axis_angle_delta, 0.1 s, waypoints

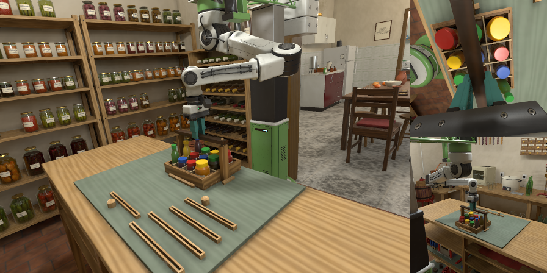R 571 104 173, 0 0 -100, 100 0 0, 25. Base. Camera 1126 780 430, -63 -72 -29, -73 67 -9

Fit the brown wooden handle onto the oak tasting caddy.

position: 0.0 0.0 -0.3; gripper: 0.1
base: 0.0 0.0 0.0
